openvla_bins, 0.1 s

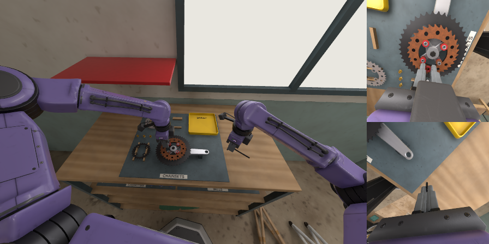R 218 116 551, 0 70 72, 64 -56 54, 4. L -86 105 601, 0 69 72, -5 72 -69, 15. Base. Head 13 46. Camera 599, 0 -70 -72

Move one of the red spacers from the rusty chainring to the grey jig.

128 128 128 128 128 128 0 122 117 142 128 128 128 0 128 128 128 128 128
